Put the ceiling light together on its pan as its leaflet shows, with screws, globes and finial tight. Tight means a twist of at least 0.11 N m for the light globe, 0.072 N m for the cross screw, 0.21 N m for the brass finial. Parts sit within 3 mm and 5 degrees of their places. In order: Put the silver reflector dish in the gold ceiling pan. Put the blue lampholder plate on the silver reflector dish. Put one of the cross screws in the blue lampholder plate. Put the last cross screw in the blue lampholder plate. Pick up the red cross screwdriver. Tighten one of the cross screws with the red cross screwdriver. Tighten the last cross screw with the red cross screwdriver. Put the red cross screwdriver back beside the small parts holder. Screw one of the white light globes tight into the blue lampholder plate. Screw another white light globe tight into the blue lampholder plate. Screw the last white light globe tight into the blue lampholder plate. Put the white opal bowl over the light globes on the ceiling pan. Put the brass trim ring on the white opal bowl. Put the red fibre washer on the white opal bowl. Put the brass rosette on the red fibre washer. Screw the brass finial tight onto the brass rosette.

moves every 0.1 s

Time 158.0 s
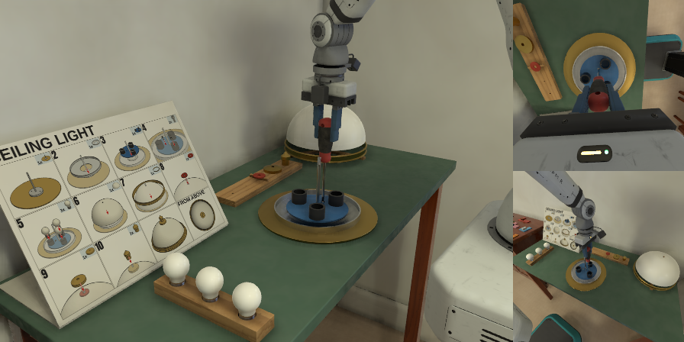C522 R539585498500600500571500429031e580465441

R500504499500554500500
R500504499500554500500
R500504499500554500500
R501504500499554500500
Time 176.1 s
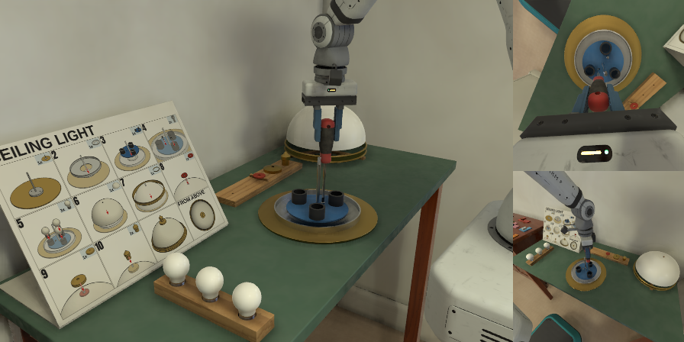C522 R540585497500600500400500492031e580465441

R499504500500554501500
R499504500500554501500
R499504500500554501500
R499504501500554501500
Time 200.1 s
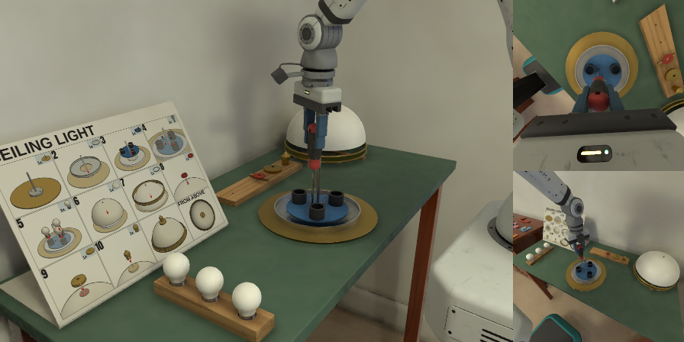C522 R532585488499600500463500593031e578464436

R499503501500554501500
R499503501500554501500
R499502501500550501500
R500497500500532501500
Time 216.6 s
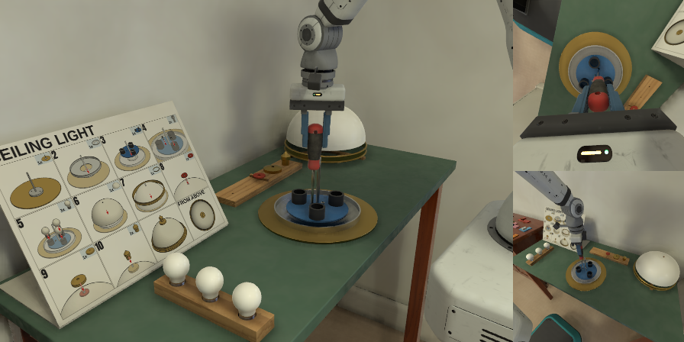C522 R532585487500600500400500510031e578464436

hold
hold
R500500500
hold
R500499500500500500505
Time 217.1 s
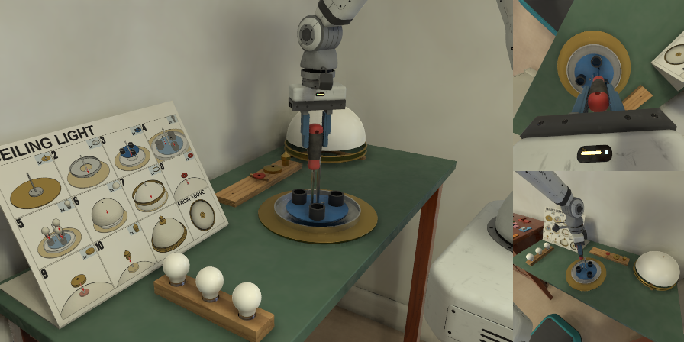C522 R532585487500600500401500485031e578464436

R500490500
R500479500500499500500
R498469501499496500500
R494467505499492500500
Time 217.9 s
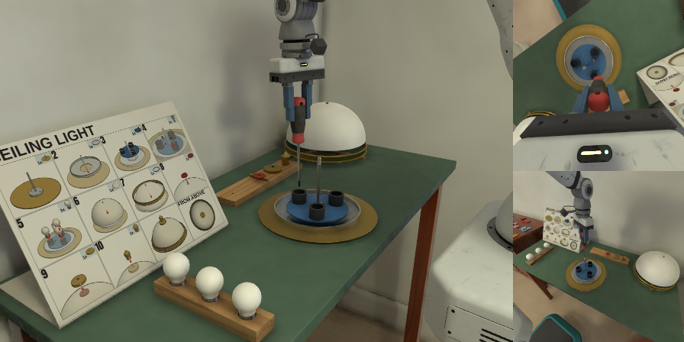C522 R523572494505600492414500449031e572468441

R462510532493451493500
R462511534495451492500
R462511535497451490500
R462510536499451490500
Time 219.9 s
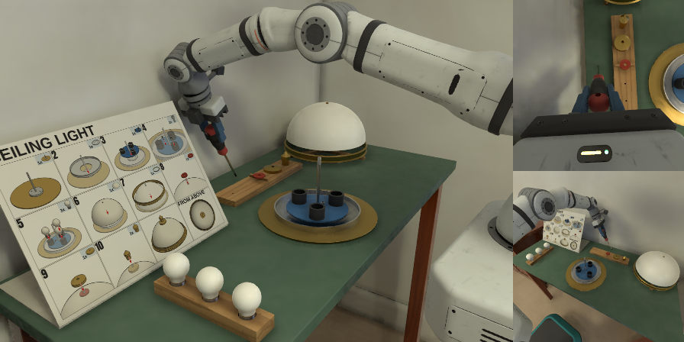C522 R474596536525589539584500445031e532523459

R486532477482500511500
R487536478481500512500
R488537480482500511500
R489536483485500510500
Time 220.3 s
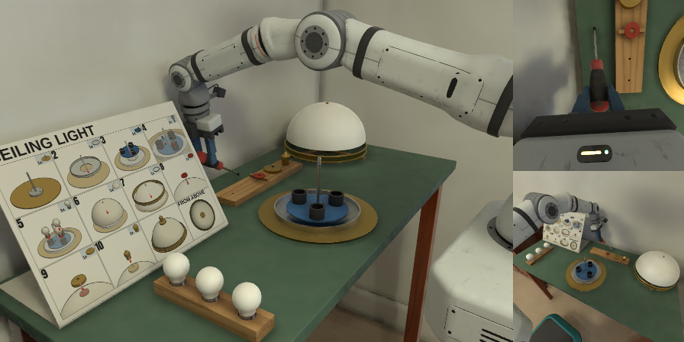C522 R468610526510598516584500445032e532528461

R491535485487500509500
R494531489490500506500
R495527492493500504500
R496523494496500503500
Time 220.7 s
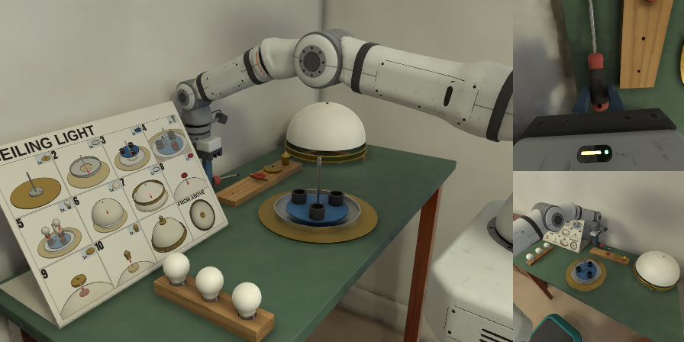C522 R465623521502600502584500445032e532536464

R498516497
R500507499
hold
R500504499
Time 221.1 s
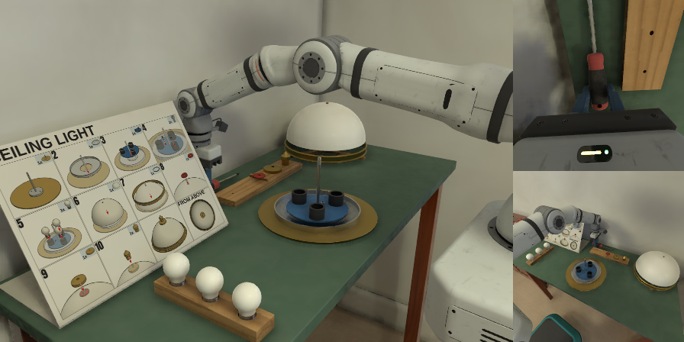C522 R464627520500600501584500445031e532538464

hold
R500500500500500500500
hold
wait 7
R500500500500500500514
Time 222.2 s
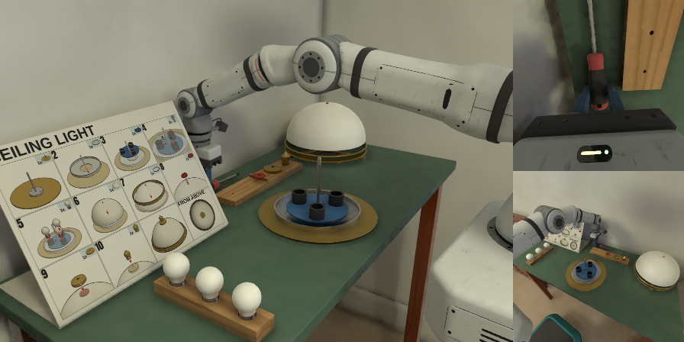C522 R464627520500600501584500445031e532538464

R500500500500500500513
hold
hold
hold
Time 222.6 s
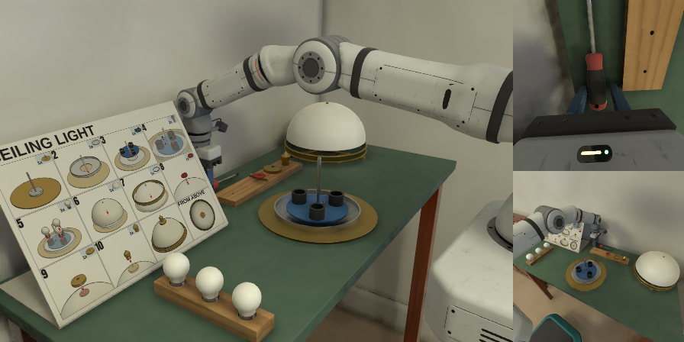C522 R464627520500600501584500445044e532538464

hold
hold
hold
R500481499499500500500
R500461499
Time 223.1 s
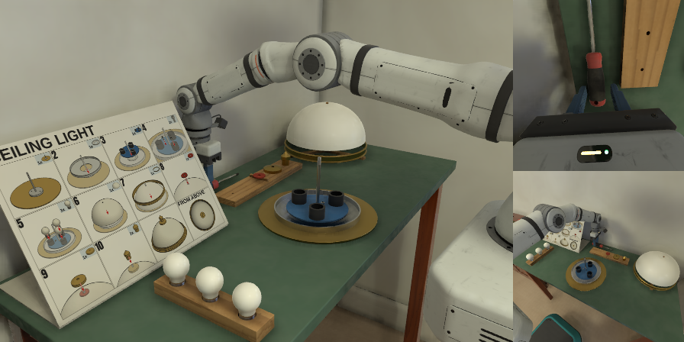C522 R464624520501600500584500445044e532536464

R500440500
R501430500
R500423500
R501425498
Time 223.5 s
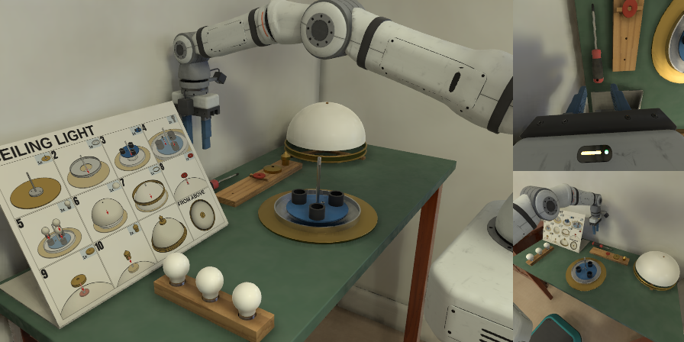C522 R464591520500600500584500445044e535522462

R501433494500499500500
R502444488500498500500
R503458480499496500500
R504471474499495500504
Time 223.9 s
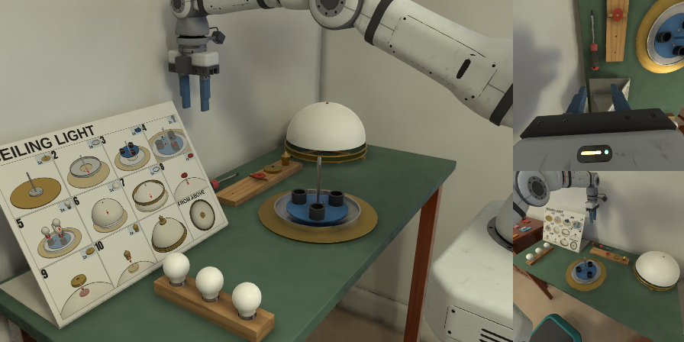C522 R465571515500600500585500448044e538509457

R505482468500494500500
R506489464500493500500
R507496459500492500500
R507502457500492499500
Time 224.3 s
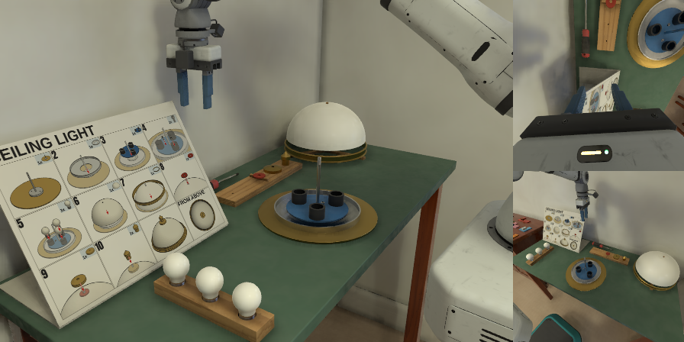C522 R468566497500600500591500458048e543493447

R507506454500491499500
R507510452500491500500
R508514450500491500505
R509517448499490500503
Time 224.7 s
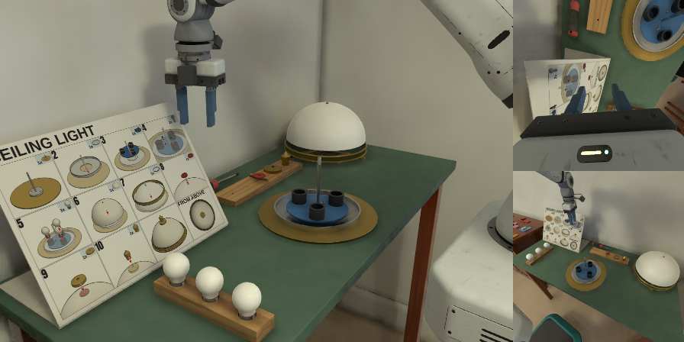C522 R471571476500600501596500471052e547481436

R508521447499490500500
R508523445500490500500
R509524444500489500500
R509524444500489500503
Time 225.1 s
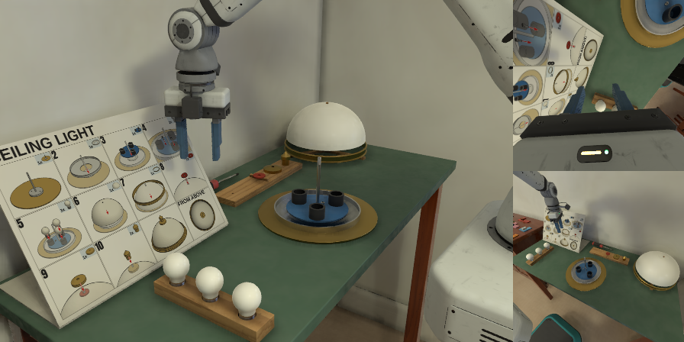C522 R474580456500600501599500485051e549475425

R509525445499489500500
R509525444499490499504
R509525444500490499500
R508525444500489500500
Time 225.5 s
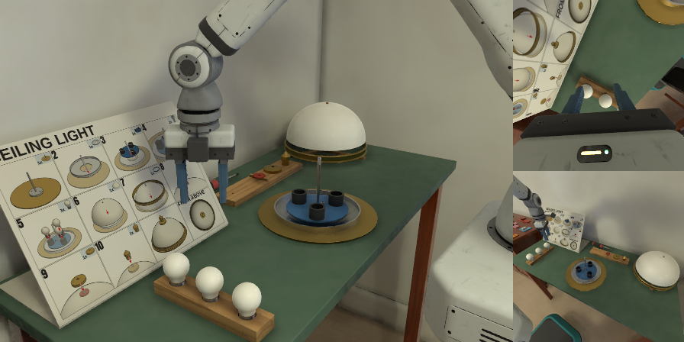C522 R479592429500600501600500503055e548474415

R509525445499489500500
R509525447499490500500
R507527458500492500500
R505527472500495500506
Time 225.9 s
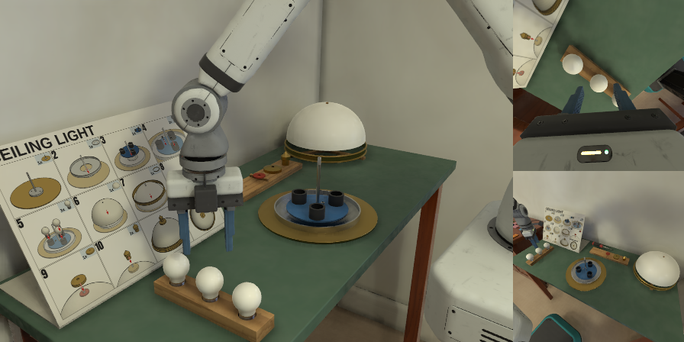C522 R482604408500600501599499516055e545476405

R502517487
R501506497499499500500
R500500500499500501497
hold
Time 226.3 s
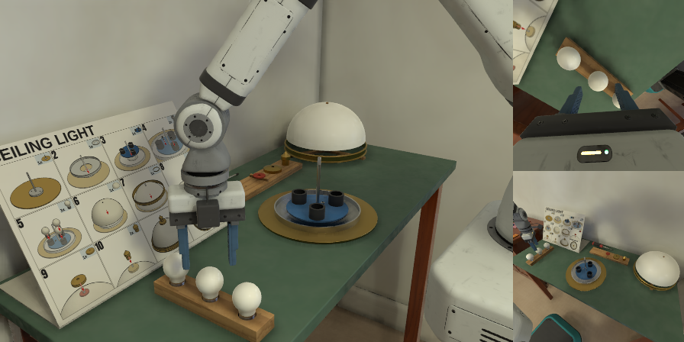C522 R482607407500600500599500517061e542477404

R500499500500500500500
R500499500
hold
hold
R499506502500500500496
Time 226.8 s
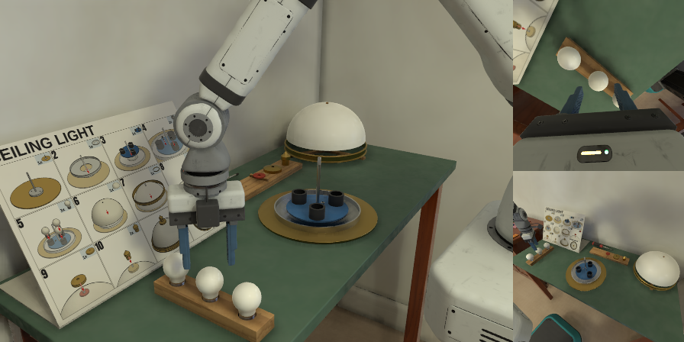C522 R482607407500600500599500517058e542477404

R498511504
R499514503
R500513501
R500512500
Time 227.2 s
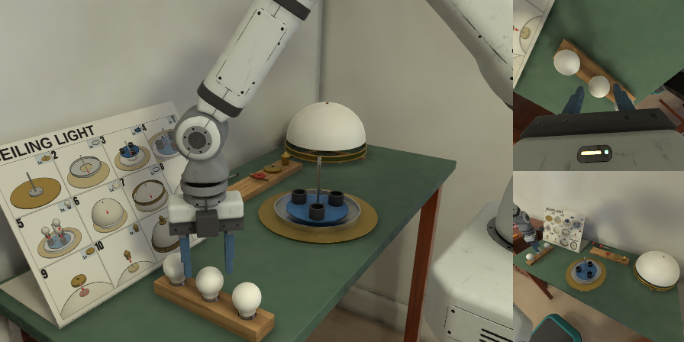C522 R482612408500600500599500517054e539480405

R500512500
R500511500500500500503
R501508500
hold
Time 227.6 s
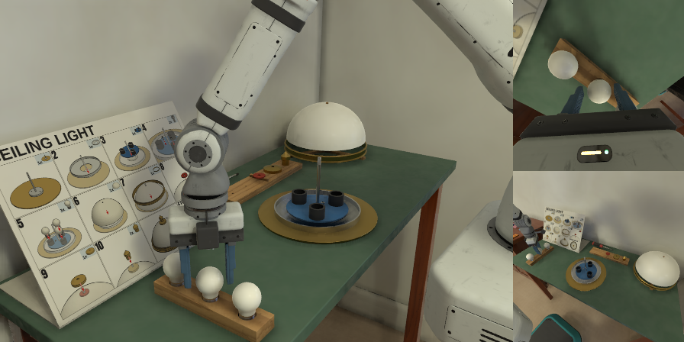C522 R482617408500600500599500517057e537483405

R500501500500500500496
hold
hold
R500499500500500500496
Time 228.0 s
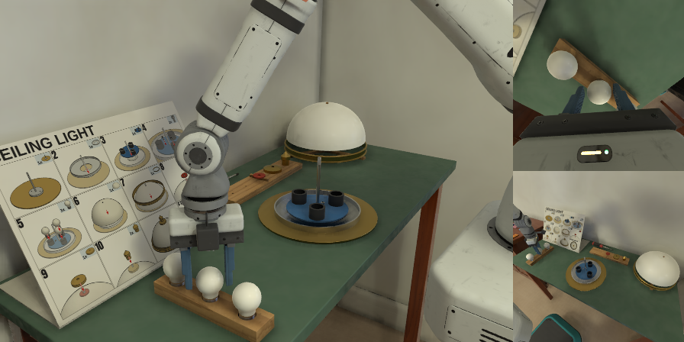C522 R482617408500600500599500517053e536483405

hold
R500500500500500500496
hold
R501500500500500500496
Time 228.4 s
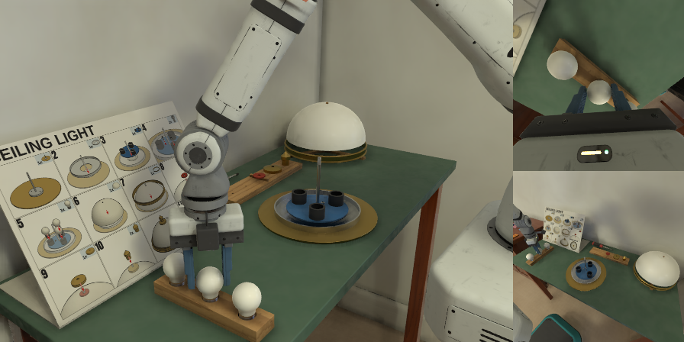C522 R482617408500600500599500517045e536483405

hold
R500500500500500500496
hold
hold
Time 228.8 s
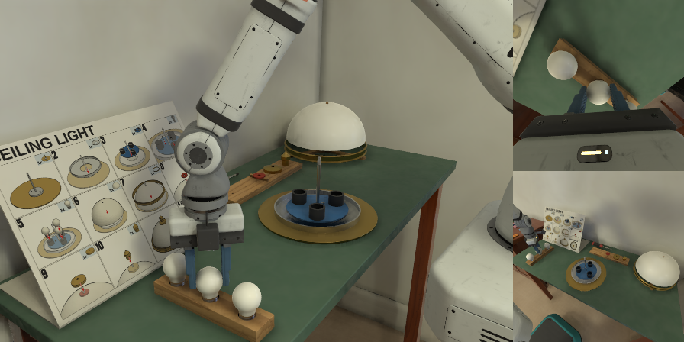C522 R482617408500600500599500517041e536483405

hold
R500493500
R500485500
R501479499
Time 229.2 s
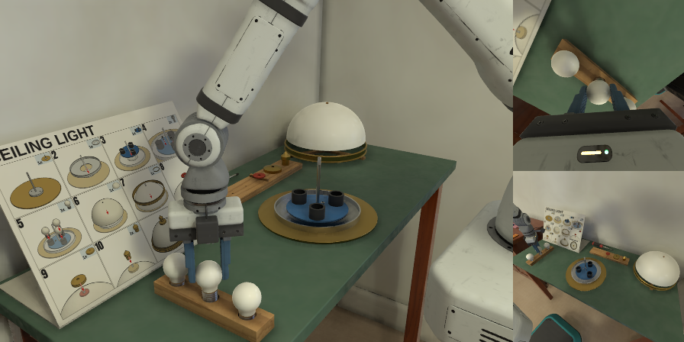C522 R482613408500600500599500517041e538482405

R502476502
R510476514500501500500
R520479529500502500500
R529484541500503500500
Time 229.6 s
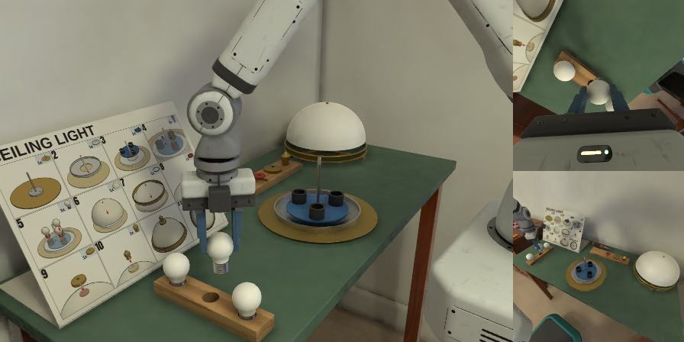C522 R486604414500600500599500516041e546475408

R534488547500503500500
R535490549500503499500
R536491549501503499500
R536491549501503499500
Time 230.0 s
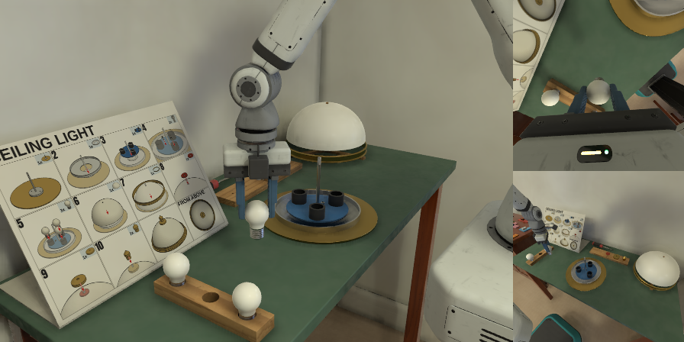C522 R501600434500600499599500511041e556469417

R535490550501503500500
R535490550501503500500
R536491550501503499500
R536491550501503499500
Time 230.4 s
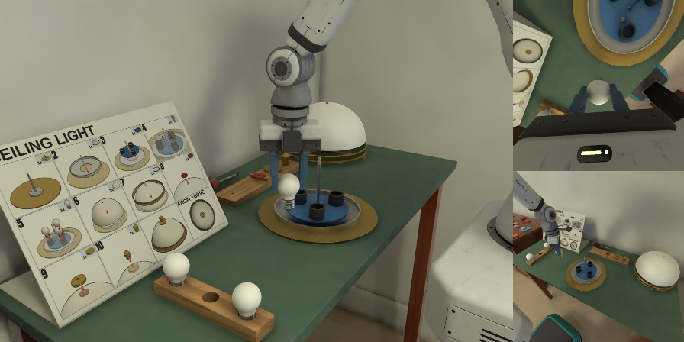C522 R518595458500600500600500506041e567465426

R536491550500503500500
R536490550500503500500
R535490550501503499500
R534492549501503499500
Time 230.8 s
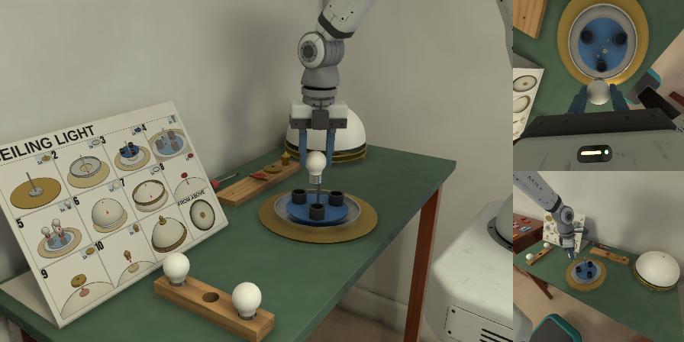C522 R533591479500600500600500501041e576464434

R533494546
R529499541501502500500
R524505535501502499500
R517514525501502499500
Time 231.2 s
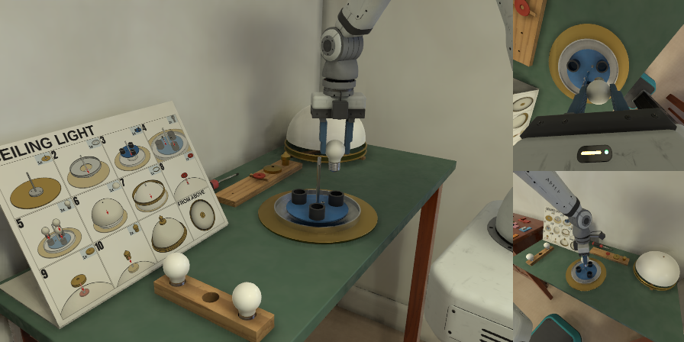C522 R545592495500600500600500499041e581465442

R511521516
R505528508
R501530502500500500500
R500520500
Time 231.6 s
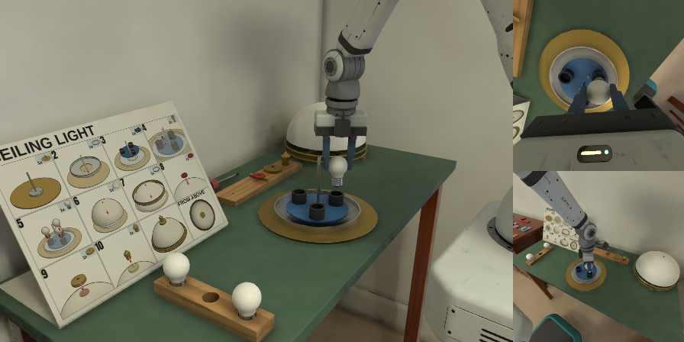C522 R547602498500600500600500498041e578470450

hold
hold
hold
hold
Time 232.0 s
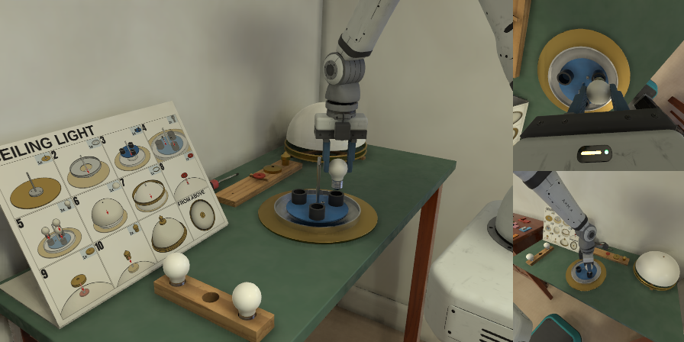C522 R547604498500600500600500498041e577471451

R500500500
hold
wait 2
R500504499
R500509499
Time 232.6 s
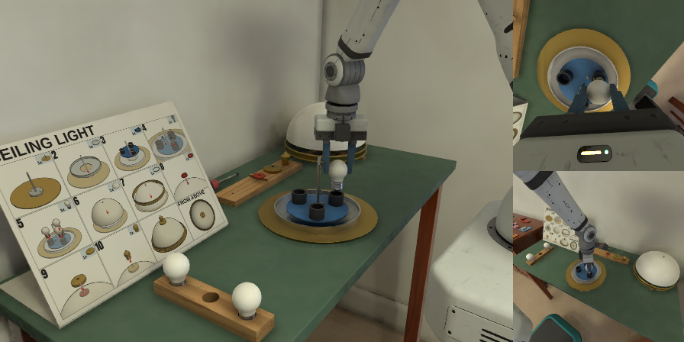C522 R547605498500600500600500498041e577472451

R500511499
R500511500
R500509500
R500507500
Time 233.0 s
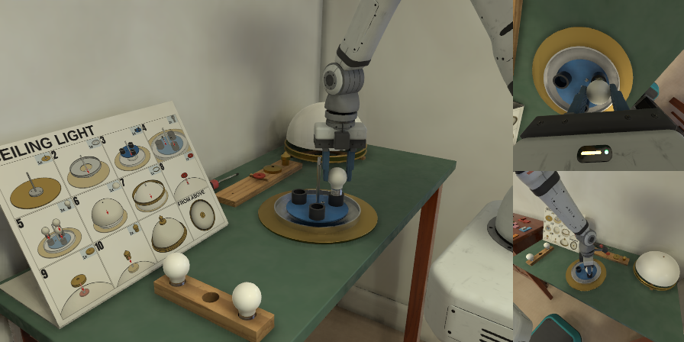C522 R547609498500600500600500498041e575474454

R500504500
hold
hold
R500501499500523500500
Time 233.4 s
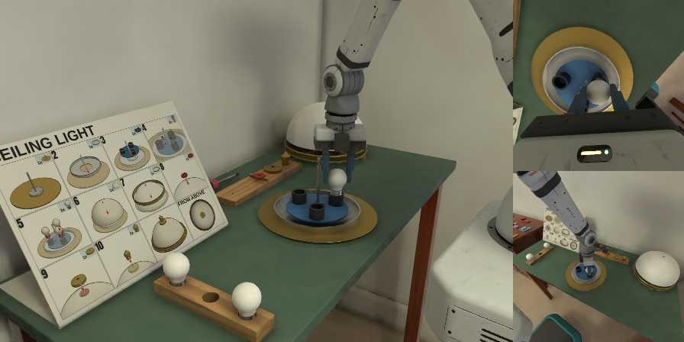C522 R547610498500600500600500494041e575474454

R500501499500545500500
R500501499500554501500
R499501499500555501500
R499501500500555501500
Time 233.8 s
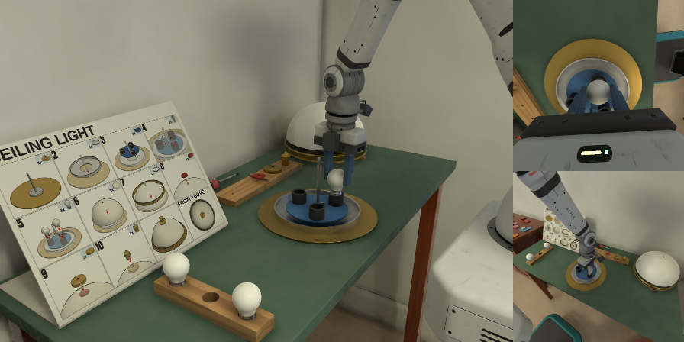C522 R547610498500600500566500425041e575474454

R499501500499555501500
R499501500500555501500
R499501500500555501500
R498501500500555501500
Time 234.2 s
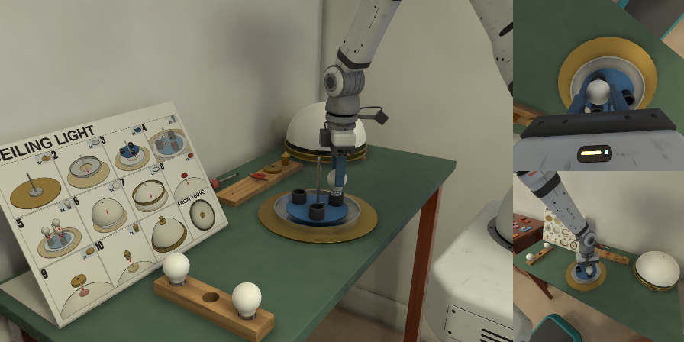C522 R547610498500600500491500400041e575474454

R498501501500555501500
R499501501500555501500
R499501501500555501500
R499501501500555501500
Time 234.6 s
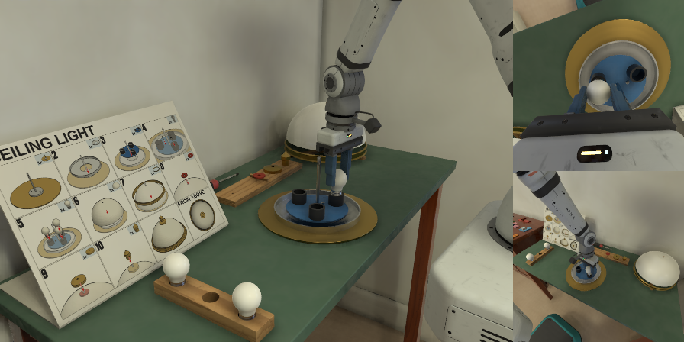C522 R547611497500600500422501438041e575474454

R499501501500556501500
R499501502500556501500
R499501502500555501500
R499501502500555501500
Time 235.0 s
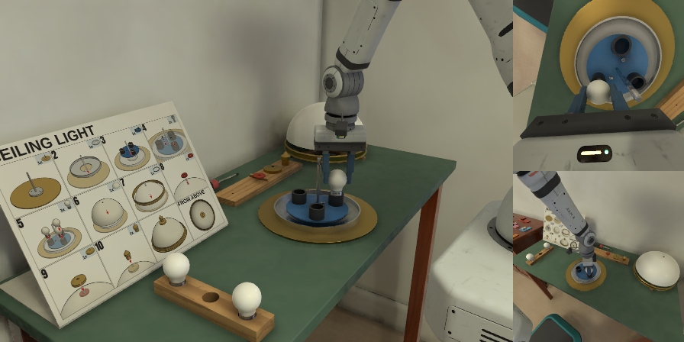C522 R547611497501600500401501515041e574475454

R500501502500555501500
R500501502500555501500
R500501502500555501500
R500501502500555501500
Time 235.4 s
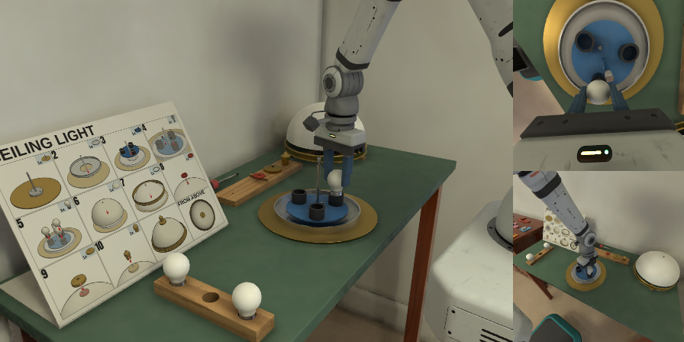C522 R547611497500600499442501582041e574475455

R501501501501555500500
R501501501501555500500
R501501501500555500500
R501501501500556500500
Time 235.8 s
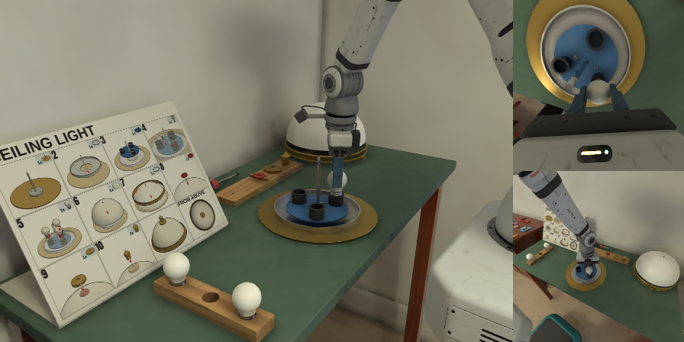C522 R547611498500600500520500598041e574475455

R501501500500552500514
R501501500500533500508
hold
hold
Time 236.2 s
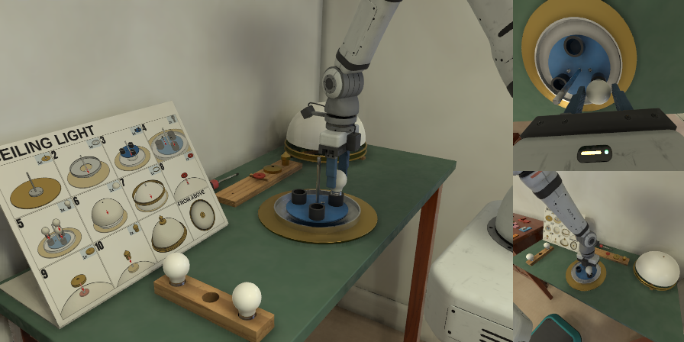C522 R547611498500600500556500583049e574475455

R500500500500496500500
R500499500500477500500
R500499500501456500500
R500499500501446500500
